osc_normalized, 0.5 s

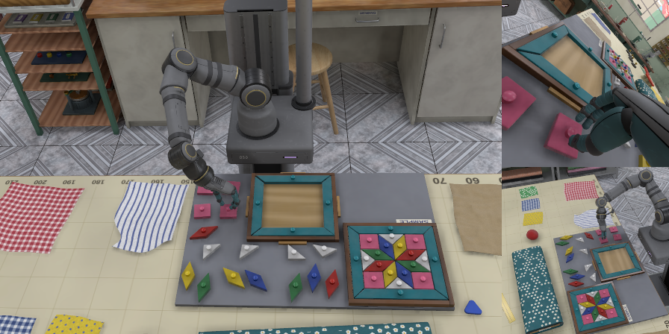R 427 -70 55, 0 1 -100, 23 97 1, 18, tips 12 24 105, 20 55 106, 5 54 105. Base. Camera 1477 152 1270, -70 -9 -71, -6 100 -7

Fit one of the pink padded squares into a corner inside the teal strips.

[0.003, 0.003, -0.045, 0.000, 0.000, 0.000, 0.54, 0.000, 0.000, 0.000, 0.000, 0.000, 0.000, 0.000, 0.000, 0.000, 0.000, 0.000, 0.000]
